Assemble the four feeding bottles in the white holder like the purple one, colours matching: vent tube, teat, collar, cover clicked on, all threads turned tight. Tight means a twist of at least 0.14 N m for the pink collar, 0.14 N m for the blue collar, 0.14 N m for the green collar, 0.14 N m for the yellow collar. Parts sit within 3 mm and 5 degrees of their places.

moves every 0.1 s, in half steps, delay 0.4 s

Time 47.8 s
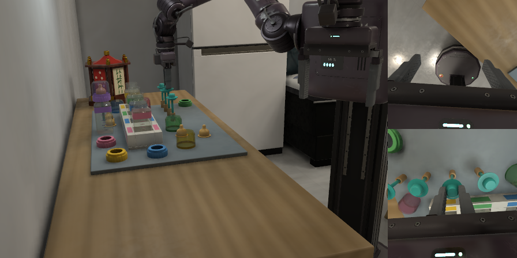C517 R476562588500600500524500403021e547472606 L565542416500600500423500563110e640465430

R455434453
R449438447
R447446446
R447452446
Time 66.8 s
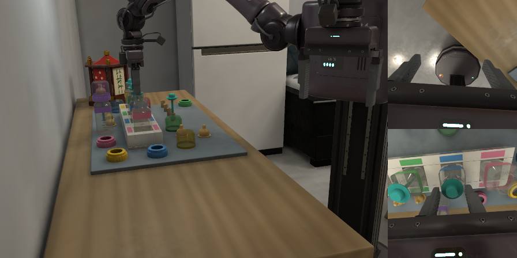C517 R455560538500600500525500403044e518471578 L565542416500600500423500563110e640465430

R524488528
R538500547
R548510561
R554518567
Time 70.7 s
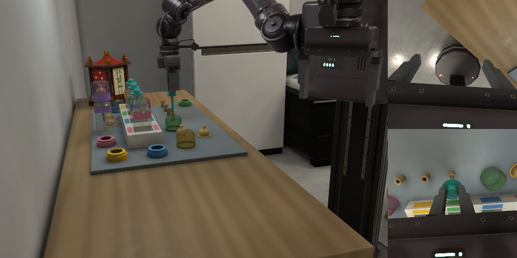C517 R480564571500600500524500403021e545472605 L565542416500600500423500563110e640465430

R480454429
R479454421
R477456420
R477458420
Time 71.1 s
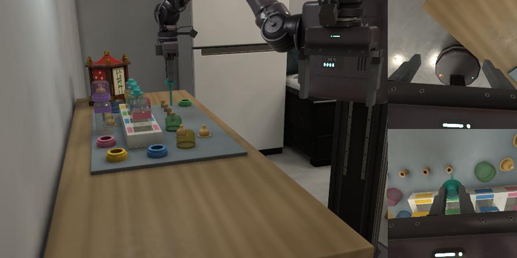C517 R478553564500600500524500403021e543469601 L565542416500600500423500563110e640465430

R477462420
R475464418
R475470418
R475474418
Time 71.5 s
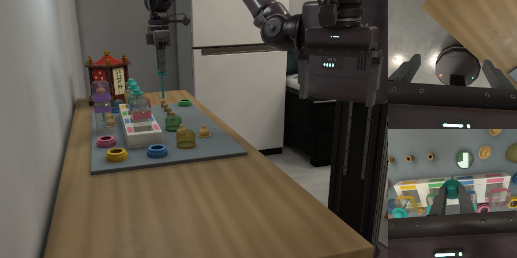C517 R473544549500600501524501403021e534465590 L565542416500600500423500563110e640465430

R477480422
R480488426
R484494441
R491496460
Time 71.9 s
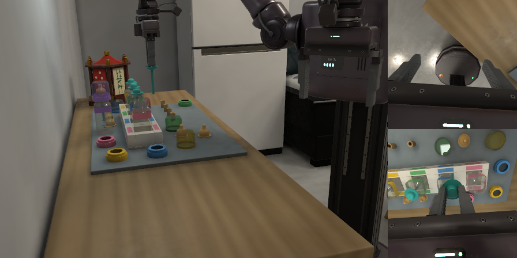C517 R467538530500600501524500403021e527461574 L565542416500600500423500563110e640465430

R496498481
R500498493
hold
hold
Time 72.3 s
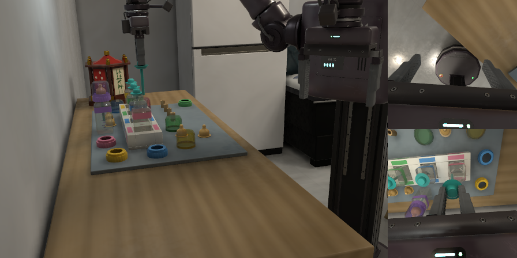C517 R462536515500600500525500403021e524461562 L565542416500600500423500563110e640465430

hold
R503514502
R502534504
R501554503
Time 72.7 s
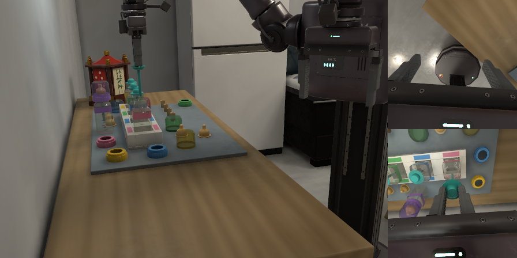C517 R461536514500600500524500403021e523461561 L565542416500600500423500563110e640465430

R502568501
R503570499
R503562499
R504546501
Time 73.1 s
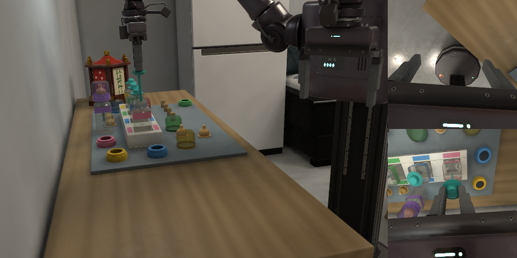C517 R461543514500600500525500403021e520463563 L565542416500600500423500563110e640465430

R504528501
R504516501
R502508501
R502502501
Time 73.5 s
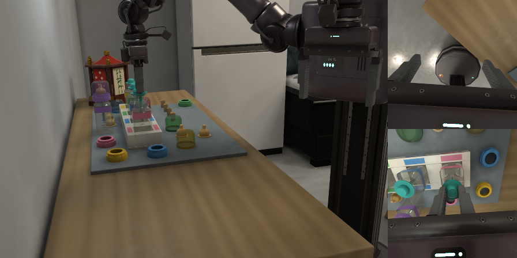C517 R461558514500600500525500403021e516469566 L565542416500600500423500563110e640465430

hold
hold
hold
hold
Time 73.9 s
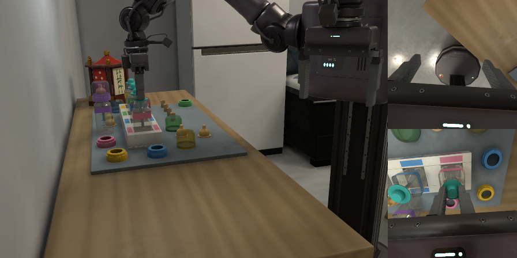C517 R461560514500600500525500403021e515470566 L565542416500600500423500563110e640465430

hold
hold
R504498501500500500533
hold
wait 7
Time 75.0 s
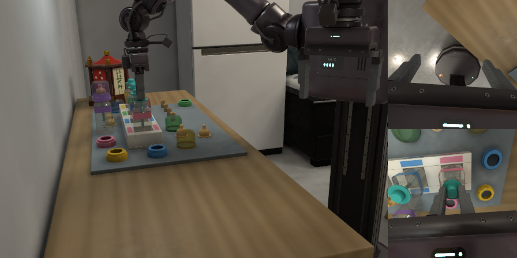C517 R461560514500600500525500403028e515470567 L565542416500600500423500563110e640465430

hold
R502492501
R502484501
R509482501
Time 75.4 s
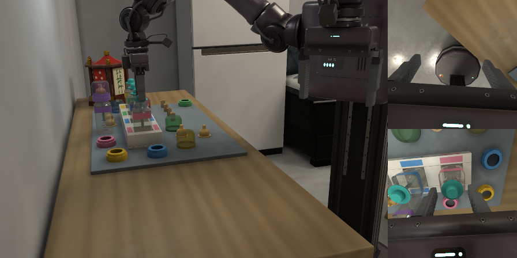C517 R461560514500600500525500403054e515470567 L565542416500600500423500563110e640465430

R518486505
R535492509
R555500515
R569512520
R576524520
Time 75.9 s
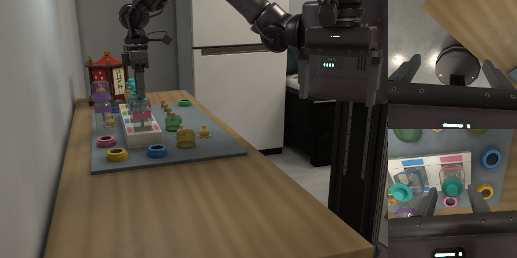C517 R462557514500600500525500403054e516469568 L565542416500600500423500563110e640465430

R580534520
R580542520
R581548523
R579550522
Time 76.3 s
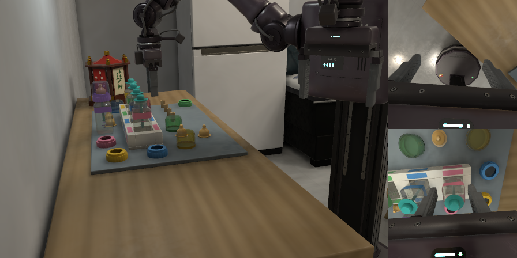C517 R476560518500600500524500403054e519471579 L565542416500600500423500563110e640465430

R578548521
R573546520
R559540516
R541534511
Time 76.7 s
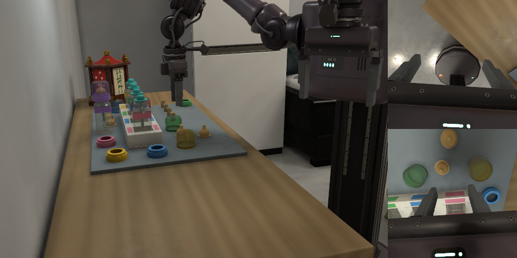C517 R493570523500600500524500403054e520478589 L565542416500600500423500563110e640465430

R524522507
R509508504
hold
hold
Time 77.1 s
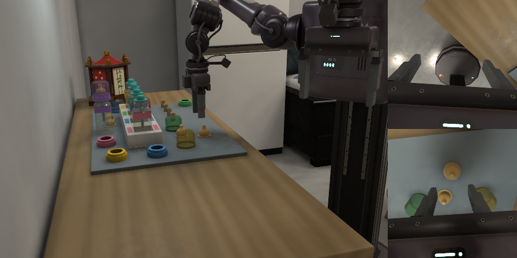C517 R505579526500600500524500403054e520483594 L565542416500600500423500563110e640465430

hold
R503516499
R503536499
R502544501
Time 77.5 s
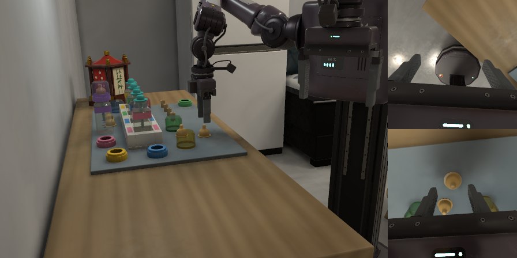C517 R507581526500600500524500403054e520483594 L565542416500600500423500563110e640465430

R502542501
R502532501
R502520501
hold
